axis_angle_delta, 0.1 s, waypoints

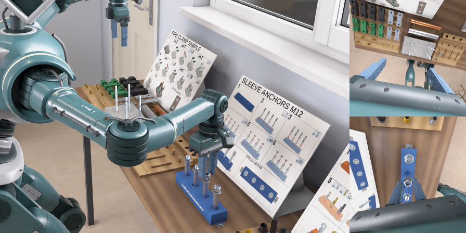R 454 -382 876, -1 0 -100, -96 -29 1, 26. L 402 253 1089, 0 0 -100, 0 -100 0, 110. Base. Camera -84 -1330 1547, 38 82 -42, 92 -40 4

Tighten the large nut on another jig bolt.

right position: 0.0 0.0 0.0; rotation: 0.01 0.00 1.00 42.7; gripper: 2.7
left position: 0.0 0.0 0.0
base: 0.0 0.0 0.0
